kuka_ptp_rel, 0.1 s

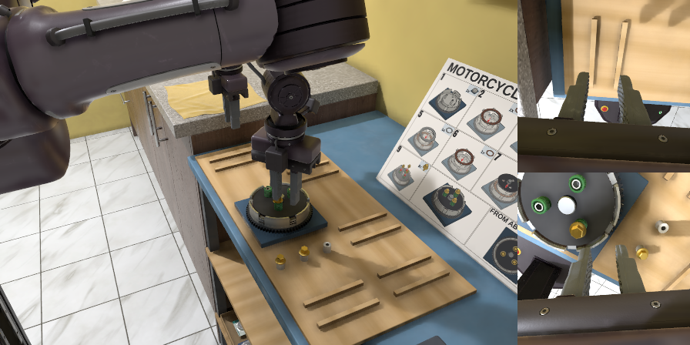R joints 101 20 -115 97 -68 7 129, 466 -65 109, 0 0 -100, 60 -80 0, 24. L joints 109 46 -125 102 -67 9 -36, 480 243 121, 0 0 -100, 0 -100 0, 30. Torso joints 771. Base. Camera 178 -635 580, 32 77 -55, 91 -40 -4

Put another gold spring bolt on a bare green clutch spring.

R: PTP_REL {A1 0.60, A2 1.48, A3 -1.32, A4 0.94, A5 0.82, A6 -0.07, A7 -12.57}
L: PTP_REL {A1 -0.12, A2 -0.01, A3 -0.04, A4 -0.04, A5 0.11, A6 -0.09, A7 -0.02}
SET_torso({t1 1.0})
